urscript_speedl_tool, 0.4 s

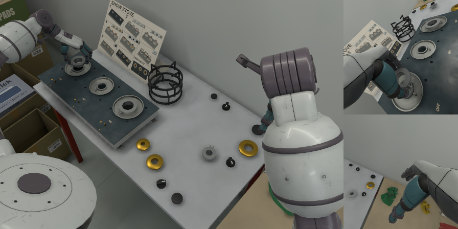R 286 601 487, 0 100 0, 77 0 63, 119, tips 21 -14 152, 30 130 154, 6 130 155. L -459 1042 1174, 1 100 -1, -100 1 -8, 66, tips 22 -14 153, 30 -99 155, 6 -100 154. Base. Camera 1183, 1 78 62, 100 -1 0

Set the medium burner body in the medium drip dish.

speedl(in_tool([0.000, 0.000, 0.000, 0.00, 0.00, 0.00]), a=5) # right
rq_move(0) # right
set_thumb([0.000, 0.000, 0.000]) # right
set_index([0.000, 0.000, 0.000]) # right
set_middle([0.000, 0.000, 0.000]) # right
speedl(in_tool([-0.033, 0.028, 0.054, 0.00, 0.00, -0.10]), a=5) # left
rq_move(146) # left
set_thumb([0.000, 0.000, 0.000]) # left
set_index([0.000, 0.000, 0.000]) # left
set_middle([0.000, 0.000, 0.000]) # left
set_base([0.000, 0.000, 0.000])
